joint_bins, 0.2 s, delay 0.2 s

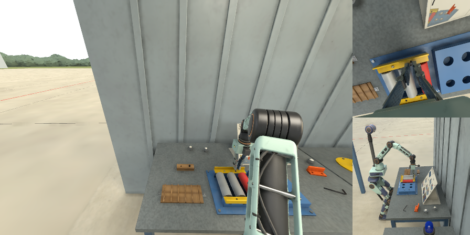R joints 22 41 -4 80 3 59 -26, 553 -243 89, 0 0 -100, -1 -100 0, 10. Torso joints 301. Base. Camera 12 135 664, 91 0 -41, 0 -100 0

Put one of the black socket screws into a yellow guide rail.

128 129 128 128 128 126 128 0 128 128 128 128
